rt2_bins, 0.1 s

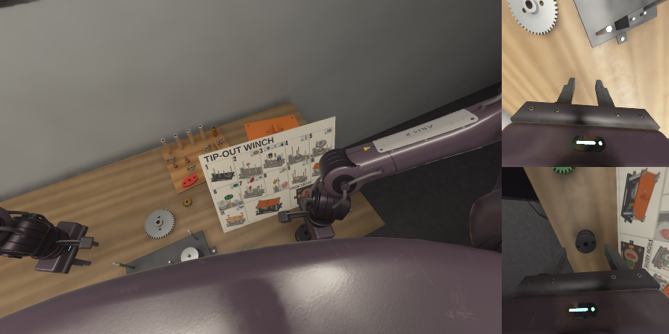R 255 -201 971, 0 0 -100, 100 5 0, 73. L 295 415 962, 0 0 -100, -97 26 0, 39. Base. Head -10 60. Camera 120 -12 1616, 49 -9 -87, -17 -98 0

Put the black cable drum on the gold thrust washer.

0 129 125 123 128 128 128 85 128 128 128 128 128 128 165 128 128 128 128 128
